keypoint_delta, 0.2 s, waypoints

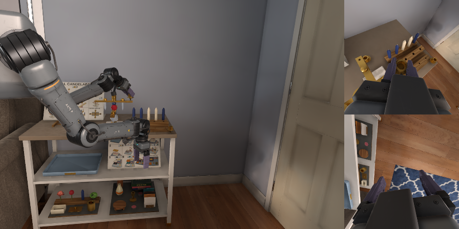R -142 555 1126, 0 100 0, 59 0 -81, 94. L -262 242 1470, 43 65 63, 82 1 -57, 30. Base. Camera 1225, 1 24 97, 100 -5 0

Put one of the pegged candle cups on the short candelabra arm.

R500500500 L499510499489500508511500493
